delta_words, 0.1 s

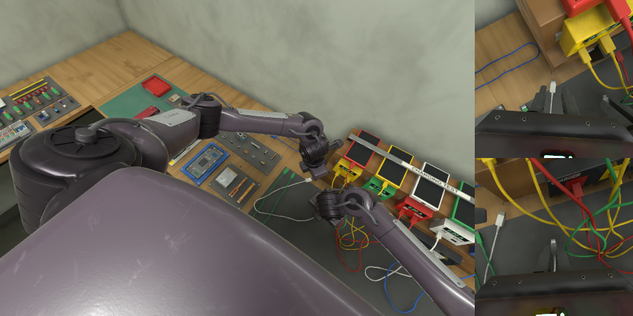R 306 725 214, 27 94 21, 62 0 -79, 11. L 290 684 352, 33 94 10, 29 0 -96, 28. Base. Camera 1585, 0 85 52, 100 0 0

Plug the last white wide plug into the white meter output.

R right 0 close 10 L down 9 B500500500
